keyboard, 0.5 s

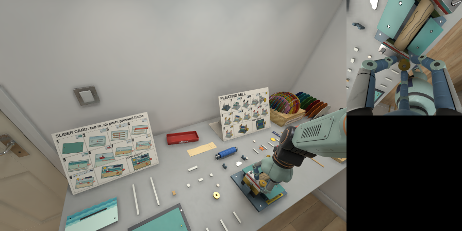R 369 542 262, 0 100 1, 47 0 -88, 36, tips 0 -26 147, 23 13 146, -23 13 147. Base. Camera 668, 0 60 80, 100 0 0

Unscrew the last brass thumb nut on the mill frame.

> q3 x27 thumb 0 10 0 index -5 -3 0 middle 10 -6 0
